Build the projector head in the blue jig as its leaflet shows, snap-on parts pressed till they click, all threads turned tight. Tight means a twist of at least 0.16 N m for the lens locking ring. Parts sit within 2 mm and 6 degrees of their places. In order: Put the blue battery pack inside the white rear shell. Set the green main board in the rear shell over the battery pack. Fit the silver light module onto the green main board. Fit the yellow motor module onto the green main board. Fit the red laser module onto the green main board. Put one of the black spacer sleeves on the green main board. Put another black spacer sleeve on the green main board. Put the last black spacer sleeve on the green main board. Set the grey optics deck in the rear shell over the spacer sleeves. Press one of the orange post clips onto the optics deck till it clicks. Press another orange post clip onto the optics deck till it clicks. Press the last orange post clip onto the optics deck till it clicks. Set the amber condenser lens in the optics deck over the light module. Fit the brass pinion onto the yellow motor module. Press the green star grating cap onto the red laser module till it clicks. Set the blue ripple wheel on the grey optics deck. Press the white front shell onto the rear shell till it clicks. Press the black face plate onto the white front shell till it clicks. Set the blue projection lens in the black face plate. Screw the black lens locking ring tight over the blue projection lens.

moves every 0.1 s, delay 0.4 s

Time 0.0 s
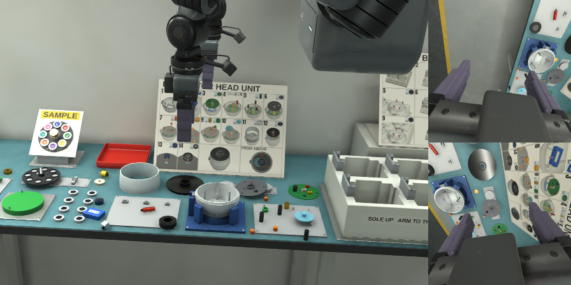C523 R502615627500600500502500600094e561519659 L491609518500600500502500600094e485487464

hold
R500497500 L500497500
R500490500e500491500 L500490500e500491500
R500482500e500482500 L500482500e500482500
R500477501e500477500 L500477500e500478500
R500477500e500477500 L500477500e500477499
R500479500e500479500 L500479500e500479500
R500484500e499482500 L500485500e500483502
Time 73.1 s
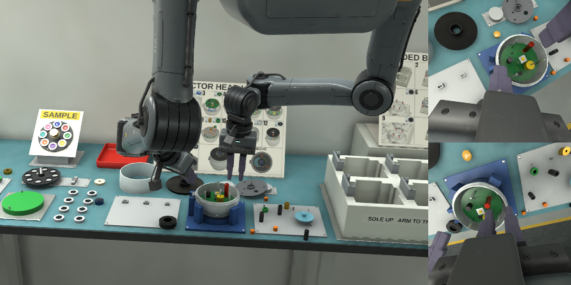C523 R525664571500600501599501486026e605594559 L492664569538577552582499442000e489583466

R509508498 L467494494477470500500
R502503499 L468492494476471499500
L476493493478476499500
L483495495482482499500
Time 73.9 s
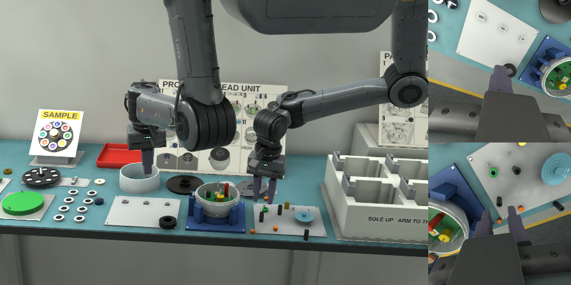C523 R542676564500600500596500472028e623590565 L464658565500600510596497528000e501588479

R499510500
R500521500 L500500500
R500524501
R500521500
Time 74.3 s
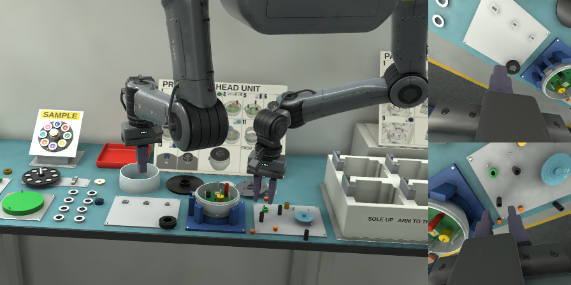C523 R542676564500600500596500472028e623590565 L461657564500600500593500536000e498590483

R500512500
hold
R500500500
R500500500500500500481
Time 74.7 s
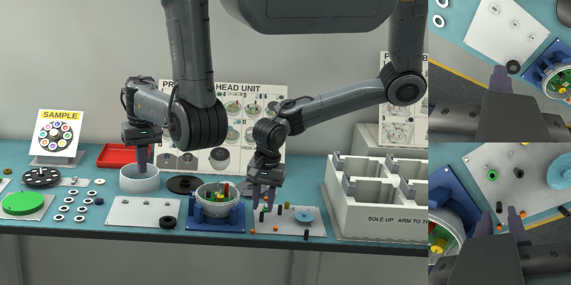C523 R542683564500600500596500472028e621590568 L461657564500600500593500536000e498590483

hold
hold
hold
hold
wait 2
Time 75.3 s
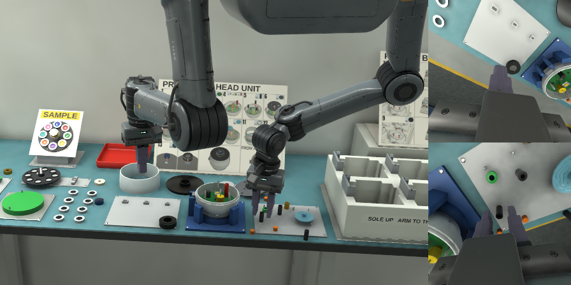C523 R542686564500600500596500472028e620590569 L461657564500600500593500536000e499590483

hold
R496489500
R491478500
R481469499
R471464499
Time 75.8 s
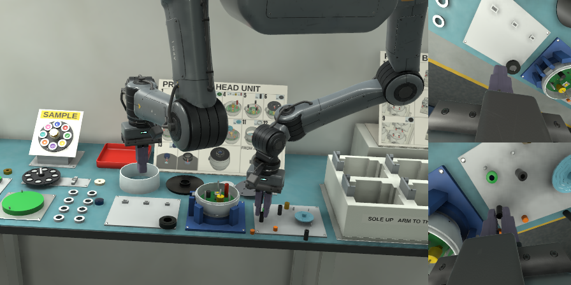C523 R542686564500600500596500472011e620590569 L461657564500600500593500536000e499590483

R464463498e469510471
R463466498500501500500e464508471
R468476499
R476487499
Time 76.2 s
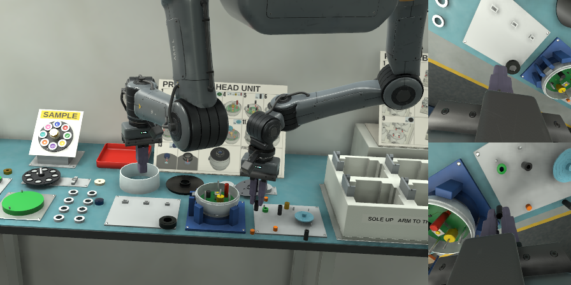C523 R534673564499600500596501472011e616593562 L461657564500600500593500536000e499590483

R488496500
R496501500
hold
hold
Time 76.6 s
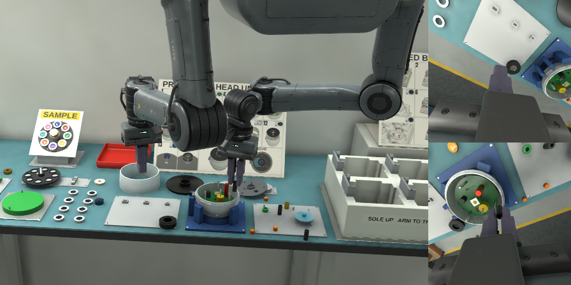C523 R522663564499600500596501471011e605595553 L461657564500600500593500536000e498590483

hold
R500503499500500499500
R500506499500500498500
R500506500500500498500
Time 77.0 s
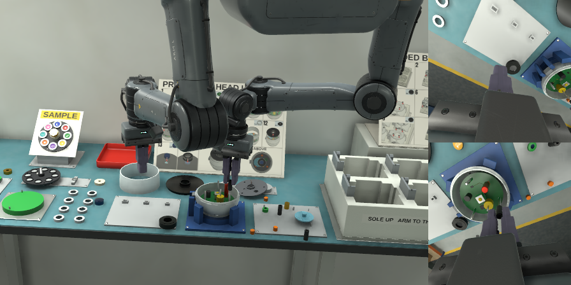C523 R520662564500600500596500471011e602595553 L461657564500600500593500536000e499590483

R500506500
hold
hold
hold
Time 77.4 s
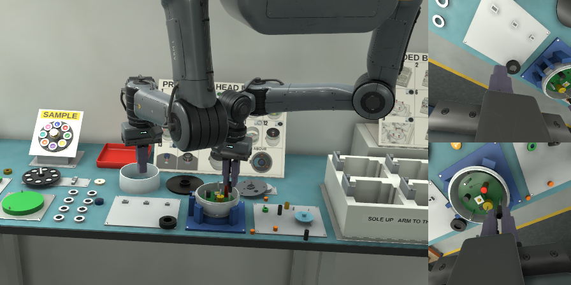C523 R519664564501600500596499471011e601595554 L461657564500600500593500536000e499590483

R500508500
R500516500
R500518501
R500516500500500500508
